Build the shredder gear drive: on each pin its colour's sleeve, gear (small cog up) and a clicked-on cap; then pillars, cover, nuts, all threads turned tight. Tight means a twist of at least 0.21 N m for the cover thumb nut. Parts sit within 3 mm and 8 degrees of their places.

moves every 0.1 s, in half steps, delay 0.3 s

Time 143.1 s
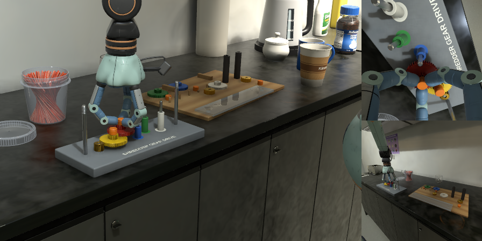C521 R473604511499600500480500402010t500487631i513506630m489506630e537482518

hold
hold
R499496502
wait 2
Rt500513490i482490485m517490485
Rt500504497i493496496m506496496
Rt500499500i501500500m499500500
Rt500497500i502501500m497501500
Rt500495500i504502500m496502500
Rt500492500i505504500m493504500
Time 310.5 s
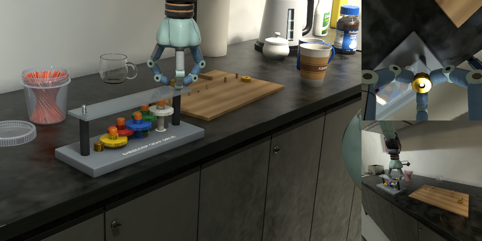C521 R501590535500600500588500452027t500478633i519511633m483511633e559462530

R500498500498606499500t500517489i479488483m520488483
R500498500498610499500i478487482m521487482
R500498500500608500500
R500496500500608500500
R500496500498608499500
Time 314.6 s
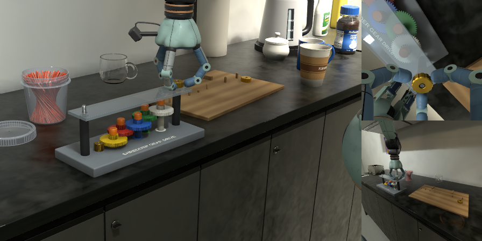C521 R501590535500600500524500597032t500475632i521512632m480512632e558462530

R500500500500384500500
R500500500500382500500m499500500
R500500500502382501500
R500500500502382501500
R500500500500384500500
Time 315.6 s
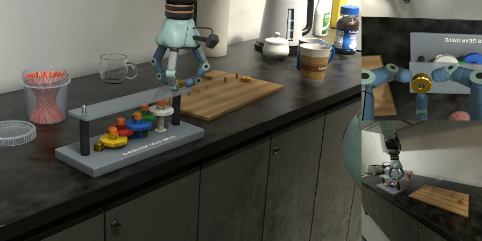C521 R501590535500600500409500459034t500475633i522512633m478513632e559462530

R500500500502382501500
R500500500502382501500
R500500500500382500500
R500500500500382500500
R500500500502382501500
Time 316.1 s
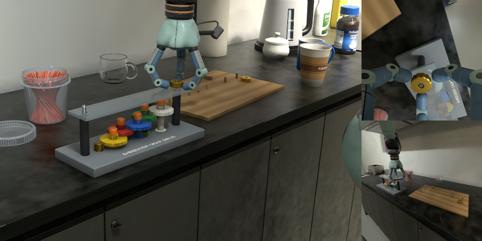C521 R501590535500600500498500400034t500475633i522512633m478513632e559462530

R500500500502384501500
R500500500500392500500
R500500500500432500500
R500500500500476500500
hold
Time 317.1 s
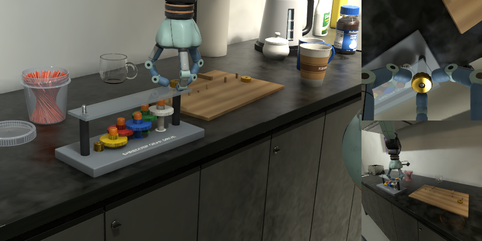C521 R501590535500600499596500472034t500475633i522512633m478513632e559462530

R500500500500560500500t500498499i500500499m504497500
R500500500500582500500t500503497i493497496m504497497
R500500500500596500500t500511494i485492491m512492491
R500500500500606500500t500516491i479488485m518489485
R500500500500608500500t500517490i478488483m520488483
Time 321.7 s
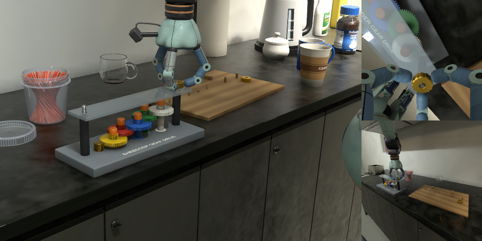C521 R501590535500600500519500598032t500476632i521512632m480512632e558462530

R500500500500390500500
R500500500500392500500
R500500500500392500500
R500500500502392501500
R500500500502390501500
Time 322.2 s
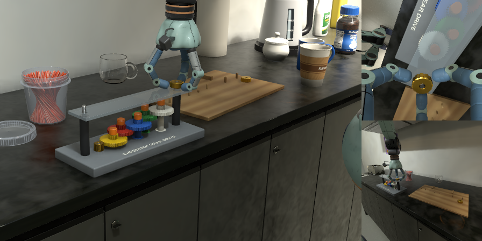C521 R501590535500600500425500566034t500475633i522513633m479512633e559462530

R500500500500392500500
R500500500501392498500
R499500502502392501500
R500500500502390501500
R500500500500392500500
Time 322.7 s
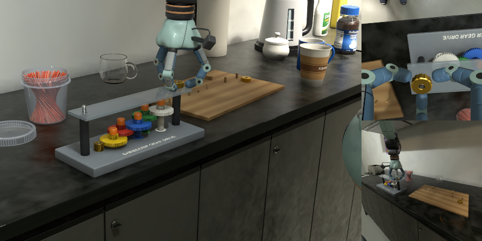C521 R501590535500600499405500470034t500475633i522513633m479512633e559462530

R498500499500390500500
R500500500502390501500
R500500500502392501500
R500500500500392500500
R500500500500392500500
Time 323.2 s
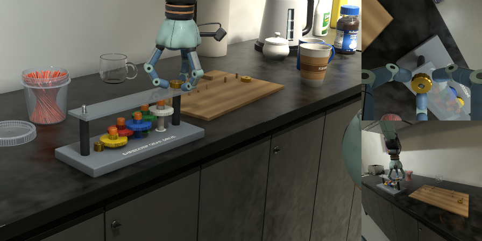C521 R501590535500600499478499402034t500475633i522513633m479512633e558462530

R500500500502392501500
R500500500502392501500
R500500500502398501500
R500500500500438500500
R500500500500480500500
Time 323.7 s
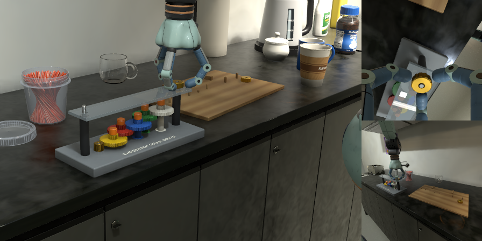C521 R501590535500600500572500431034t500475633i522513633m479512633e558462530

R500500500500496500500
hold
hold
R500500500500502500500t500506500i495497500m504498500
R500500500500508500500
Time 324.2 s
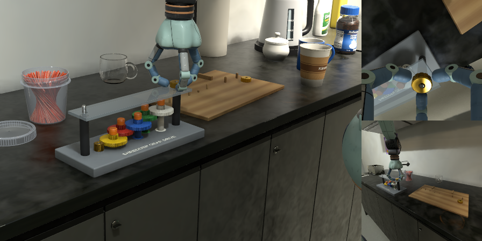C521 R501590535500600500596500473034t500475633i522513633m479512633e558462530

R500500500500520500500i495497500m504498500
R500500500500536500500t500499500i500500499m504497500
R500500500500560500500t500502498i495497497m504497498
R500500500500584500500t500510493i485492490m513492490
R500500500498598499500t500516489i478488483m520488483
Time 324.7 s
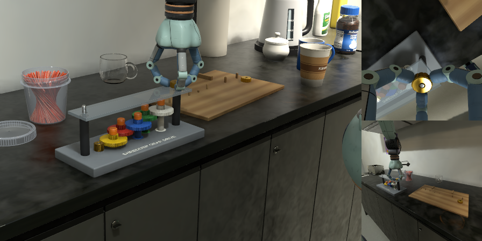C521 R501590535500600500593500463026t500479633i519511633m482511633e559462530

R500500500498606499500t500515491i480489485m518489485
R500498500500608500500t500516490i479489484m520489484
R500498500500608500500t500517489i477487481m522488481
R500498500500608500500
R500498500500608500500
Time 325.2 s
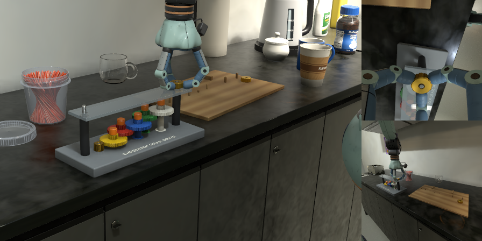C521 R501591535500600500533500406023t500480632i517509632m484509632e558462530

R501498498498608499500m522487481
R501498498498608499500
R500498500500610500500
R501496498500606500500
R501496498499608502500
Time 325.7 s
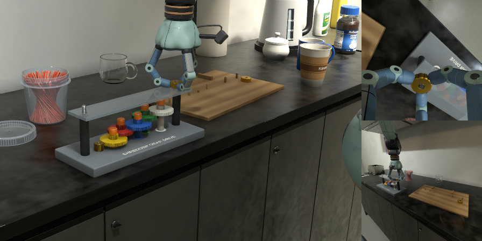C521 R501591535500600500436500423022t500480632i516509632m483509632e558462530

R500498500499608502500
R501496498500610500500
R501496498498608499500
R501496498497608501500
R501496498499608502500
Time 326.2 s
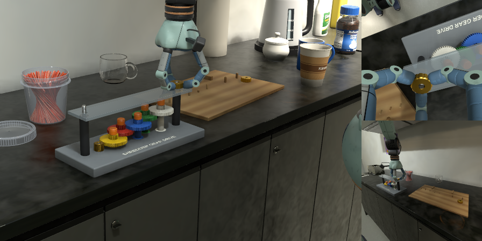C521 R501591535500600500401500515022t500481632i516510632m483509632e558462530

R501496498500608500500
R501496498500606500500
R501496498500608500500
R501496498500608500500
R501496498500610500500
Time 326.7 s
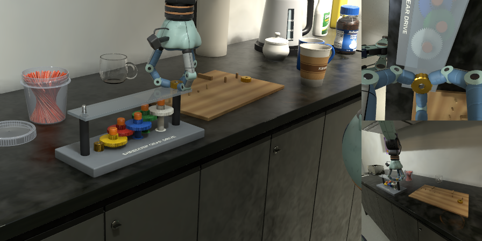C521 R501591535500600500462501593022t500481632i516510632m483509632e558462530

R501496498500606500500
R501496498500610500500
R501496498500608500500
R501496498500610500500
R501496498500602500500
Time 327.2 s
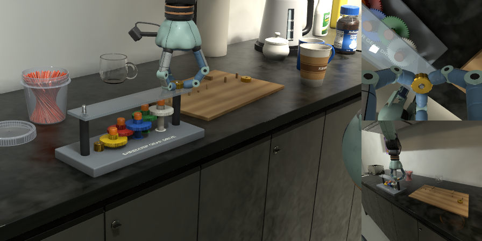C521 R501591535500600500559500581022t500481632i517510632m484509632e558462530

R500496500500562500500
R500496500500522500500
hold
hold
hold
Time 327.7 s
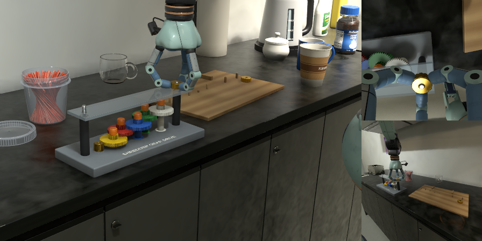C521 R501591535500600500599500514022t500481632i517509632m484509632e558462530

hold
R500494500
R501492498t500516489i478486482m522487480
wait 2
R500494500t500509495i488492492m512492491
R500494500500496500500t500501500i499500500m501500500
R500496500500482500500t500498500i501501500m499501500
R500496500500466500500t500496499i503501499m497502499
R500498500500442500500t500496499i503501499
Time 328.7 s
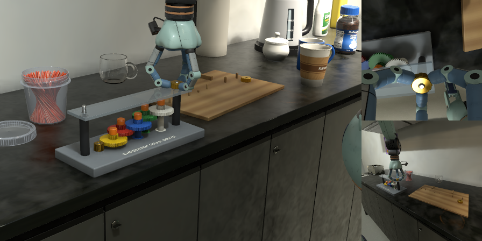C521 R501591535500600500599500514023t500480632i517509632m483509632e558462530

R501500498500418500500
R501502498500402500500t500499500m499501500
R500502500500392500500m499501500
R502500501500390500500
R502500501500390500500
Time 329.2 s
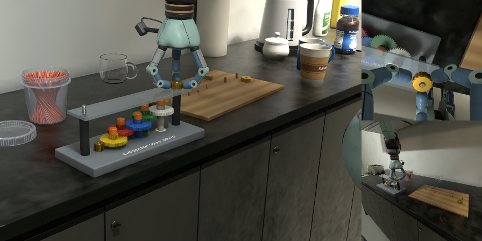C521 R501590535500600500578500562032t500475632i521512632m480511632e559462530

R500500500502388501500m499500500
R500500500502390501500m499500501
R500500500500386500500
R499500502500390500500
R499500502500390500500
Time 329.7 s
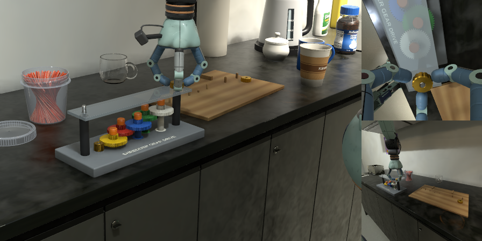C521 R501590535500600500485500599033t500475632i521512632m479512632e559462530

R500500500502388501500t500500501
R500500500502388501500
R498500499501388498500
R498500499501390498500
R500500500500390500500
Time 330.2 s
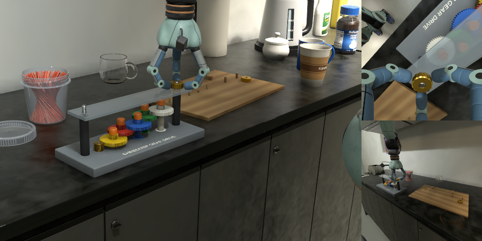C521 R501590535500600500406500535033t500475633i521512632m478512633e559462530

R502500501500388500500
R502500501502390501500
R500500500502390501500
R499500497500388500500
R500500500500388500500
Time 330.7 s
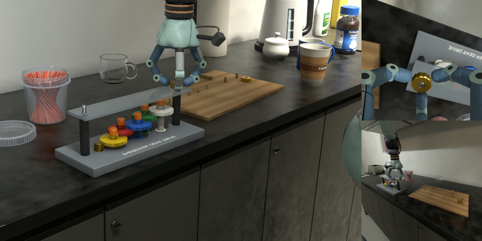C521 R501590535500600500423500436033t500475633i521512632m478512633e559462530

R500500500502388501500
R500500500502388501500
R500500500500390500500
R500500500500390500500
R500500500502398501500
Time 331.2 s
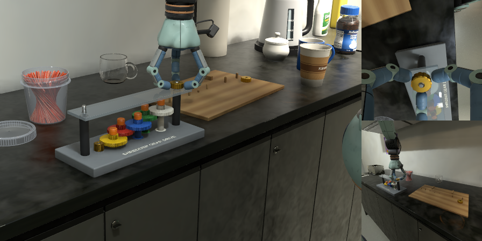C521 R501590535500600500519500402033t500475633i521512632m478512633e559462530

R500500500502436501500
R500500500500478500500
hold
hold
hold
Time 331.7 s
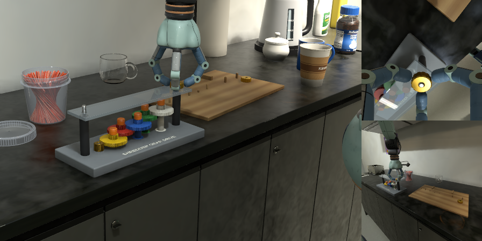C521 R501590535500600500584500446033t500475633i521512632m478512633e559462530

hold
hold
R500502500
hold
R500502500
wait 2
R500502500500502500500t500505500i496498500m504498500
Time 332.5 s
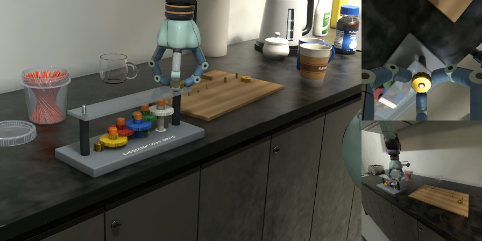C521 R501590535500600500584500446033t500475633i521512632m478512633e558462530

R500502500500506500500
R500500500500520500500i496498500m504498500
R500500500500536500500t500498500i500501500m504498500
R500502500500560500500t500502498i495497497m505497497
R500502500500582500500t500510493i486492490m513492490
R500500500498594499500t500517490i479488484m519487484
R500500500498600499500t500514491i482490486m517488486
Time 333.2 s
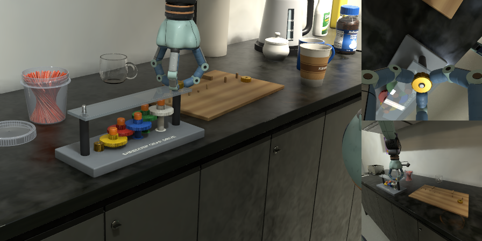C521 R501590535500600500575500434027t500478633i519511633m482511633e559462530

R500498500500598500500t500516490i480489485m519487484
R500498500500598500500t500517488i479487482m521486481
R500498500498598499500
R500498500498600499500
R500498500500600500500t500517489
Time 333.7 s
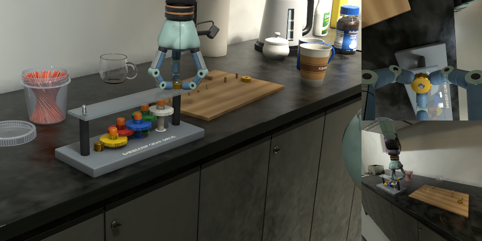C521 R501591535500600500498500400023t500479632i516510631m483510632e558462530

R500498500500600500500t500515490i481488484m520487483
R502498501497598501500i482488485m519487484
R502498501497598501500t500512493i485490489m515489488
R503498499500600500500t500512492i484489488m516488487
R503498499500600500500t500514491i482488485m518487485
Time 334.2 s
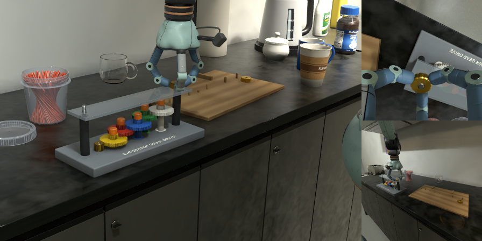C521 R501591535501600500418501443023t500480632i516510631m483510632e558462530

R503498499500600500500t500516490i480487483m520486482
R503498499500600500500t500517489i479486482m521485481
R503498499499600502500
R503498499499602502500
R501498498498600499500
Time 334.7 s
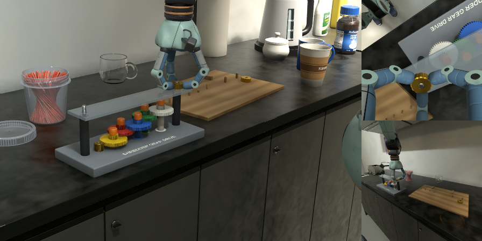C521 R500591535500600500405500533023t500480632i517510632m484510632e558462530

R501500496498594499500i477487481
R501500496500560500500t500517488i476489480m518481480
R499500497500522500500
Ri474492480m516478480
hold
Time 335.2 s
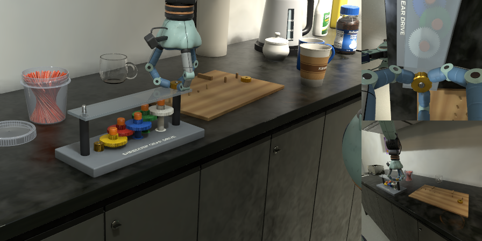C521 R501591535500600499469501595025t500479632i520507632m486514632e558462530

Rt500513492i479495486m515483485
Rt500505497i492498496m505494496
Rt500499500i501500500m499500500
Rt500496500i503501500m497501500
R501500498t500495500i504502500m496502500
Rm497501500
Rt500499500
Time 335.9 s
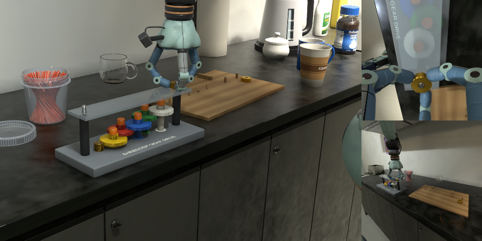C521 R501591535500600500478500598025t500479632i520505632m486516632e558462530

hold
R500500500500496500500
R500500500502484501500
R500502500502470501500i500501500m499500500
R500502500500460500500
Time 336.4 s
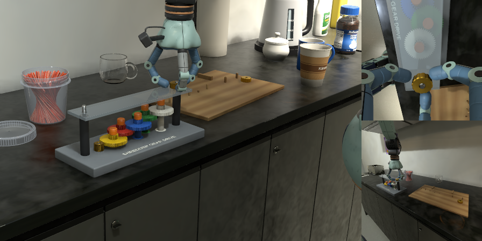C521 R501591535500600499478501597033t500475632i523507632m483517632e558462530

R500500500500456500500i500501500m499500500
R500500500500454500500
R500500500500456500500
R500500500500472500500
hold
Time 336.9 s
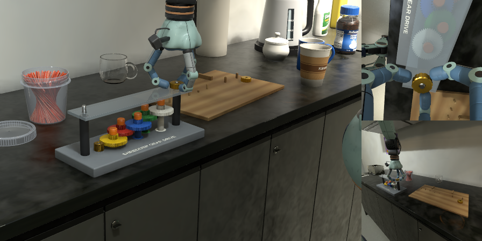C521 R501591535500600500447500585034t500475632i523508632m482517632e558462530

hold
Rt500505501i494502501m501493501
hold
Rt500505500i494501500m502494500
R500502500t500504500i499501500m498499500
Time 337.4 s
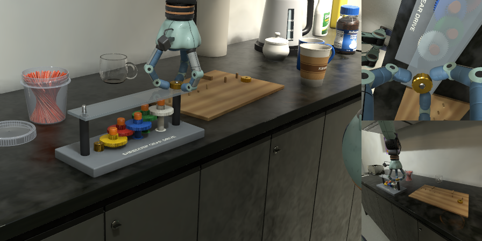C521 R501591535500600500434500575033t500475632i523508632m482517632e558462530

Rt500502498i494497497m505496497
Rt500509494i485491490m515490490
Rt500514489i478487482m522487482
Rt500511492i483490487m518490487
Rt500512492i482490486
Rt500514491i480489484m520489484
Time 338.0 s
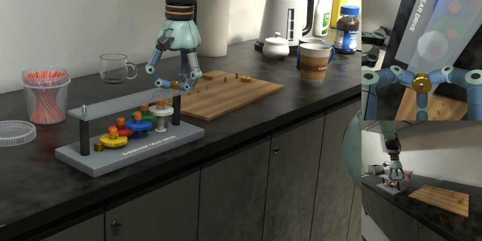C521 R501591535500600500434500575024t500481632i517509632m482511632e558462530

Rt500515490i478488482m522487482
Rt500516489i477487481m523487481
R500500500500502500500
R500500500500512500500
R500500500500524500500
R500500500500532500500t500515490i478489482m521488483
R500500500500534500500t500512492i481492486m517489487
R498500499500534500500t500514491i477491484m518487485
R498500499500534500500t500515489i474491481m519484482
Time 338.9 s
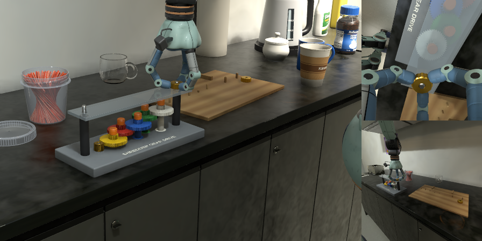C521 R501591535500600500442500581023t500481632i518508632m484512632e558462530

R498500499500534500500t500516488i473492479m519482481
R498500499500532500500
R498500499500520500500m518480481
Ri472495480m518479481
hold
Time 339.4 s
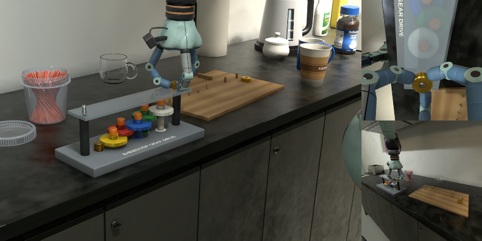C521 R501591535500600500469500595025t500481632i521505632m486515632e558462530

Ri471497480m517477481
Rt500512491i477495484m516483485
R500500500t500504497i492499496m505493496
Rt500499500i501500500m499500500
Rt500497500i503502500m497502500
Rt500496500i504503500m496502500
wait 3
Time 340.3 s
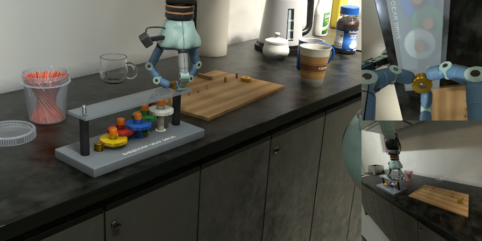C521 R501591535500600500477500597027t500479632i521504632m486517632e558462530

R500500500500498500500
R500500500500486500500
R500500500500470500500
R500500500500460500500
R500500500500454500500
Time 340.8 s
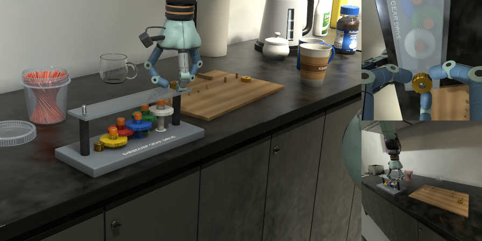C521 R501591535500600500476500597033t500476632i524506632m483518632e558462530

R500500500501454498500
R500500500501456498500t500499500i499502500m498498500
R500502500500472500500i498504501m497496501
Rt500499501i498504501
hold
